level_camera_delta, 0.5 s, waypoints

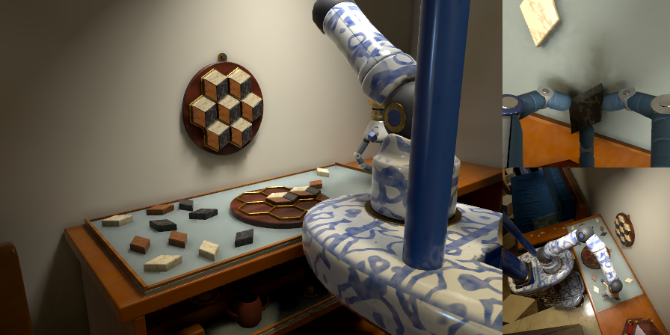R 363 323 1168, -1 100 0, -49 -1 87, 38, tips 0 -27 133, 23 14 133, -23 14 132. Base. Camera 374, -1 25 97, 100 3 0

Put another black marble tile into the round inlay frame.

R388484381500431499485t500504498i496496498m504497498 B500500500
